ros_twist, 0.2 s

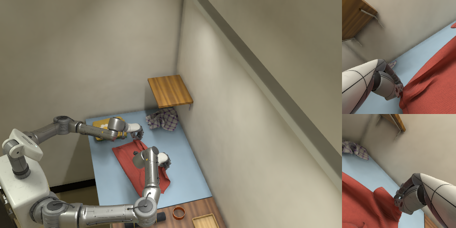R 745 -156 912, 25 -2 -97, 97 -4 25, 0, tips 19 51 131, 24 62 135, 6 59 134, -11 55 132. L 779 147 851, 21 -3 -98, -96 16 -21, 0, tips 19 -53 130, 19 -61 136, 5 -54 133, -11 -53 132. Base. Camera -38 -1057 2435, 49 55 -68, 79 -61 7

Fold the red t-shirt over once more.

right_twist: {linear: {x: -0.116, y: 0.017, z: 0.012}, angular: {x: 0.01, y: -0.24, z: -0.12}}
right_gripper: {position: 0.000}
right_thumb: {thumb_x: 0.000, thumb_y: 0.000, thumb_z: 0.000}
right_index: {index_x: 0.000, index_y: 0.000, index_z: 0.000}
right_middle: {middle_x: 0.000, middle_y: 0.000, middle_z: 0.000}
right_ring: {ring_x: 0.000, ring_y: 0.000, ring_z: 0.000}
left_twist: {linear: {x: -0.036, y: 0.010, z: 0.007}, angular: {x: -0.03, y: -0.19, z: 0.01}}
left_gripper: {position: 0.000}
left_thumb: {thumb_x: 0.000, thumb_y: 0.000, thumb_z: 0.000}
left_index: {index_x: 0.000, index_y: 0.000, index_z: 0.000}
left_middle: {middle_x: 0.000, middle_y: 0.000, middle_z: 0.000}
left_ring: {ring_x: 0.000, ring_y: 0.000, ring_z: 0.000}
cmd_vel: {linear: {x: 0.000, y: 0.000}, angular: {z: 0.00}}
